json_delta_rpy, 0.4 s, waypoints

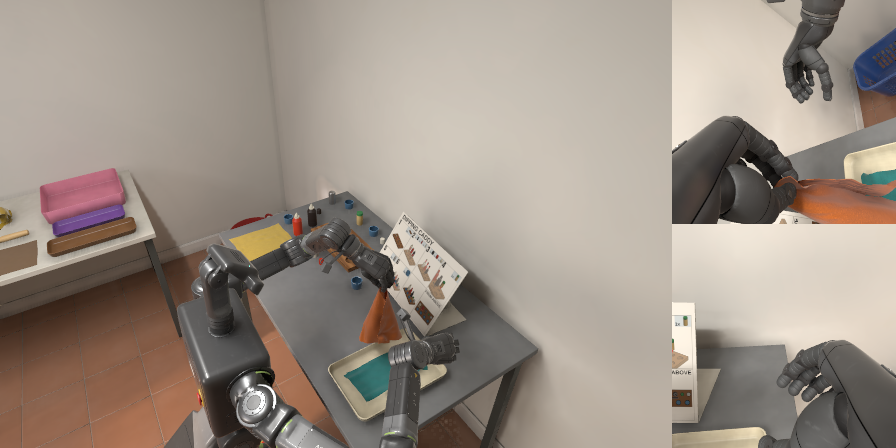R 539 -232 282, 33 53 -78, 92 -36 14, 50, tips 15 15 124, 21 79 125, 4 79 125, -13 79 121, -27 81 109. L 483 -40 371, 32 -1 -95, -44 88 -16, 0, tips 13 -43 123, 21 -55 126, 4 -54 125, -13 -50 122, -28 -52 109. Base. Camera -76 -811 1281, 38 72 -58, 87 -49 -2

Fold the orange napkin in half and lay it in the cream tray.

{"right": {"position": {"x": -24.5, "y": 0.3, "z": -36.0}, "rotation": {"roll": 12.6, "pitch": -2.3, "yaw": -0.7}, "grip": 0.57, "thumb": {"thumb_x": 0.0, "thumb_y": -2.8, "thumb_z": 0.0}, "index": {"index_x": 0.0, "index_y": 2.2, "index_z": 0.0}, "middle": {"middle_x": 0.0, "middle_y": 2.1, "middle_z": 0.0}, "ring": {"ring_x": 0.0, "ring_y": 2.6, "ring_z": 0.0}, "little": {"little_x": 0.0, "little_y": 2.7, "little_z": 0.3}}, "left": {"position": {"x": 13.4, "y": 2.8, "z": 19.6}, "rotation": {"roll": -5.5, "pitch": 6.5, "yaw": 12.6}, "thumb": {"thumb_x": 3.0, "thumb_y": -12.3, "thumb_z": -4.9}, "index": {"index_x": -0.6, "index_y": 10.1, "index_z": -3.9}, "middle": {"middle_x": 0.2, "middle_y": 3.9, "middle_z": -1.9}, "ring": {"ring_x": 0.0, "ring_y": 0.2, "ring_z": -0.1}, "little": {"little_x": 0.1, "little_y": 0.0, "little_z": 0.0}}, "base": {"forward": 0.0, "left": 0.1, "turn_left": 0.0}}
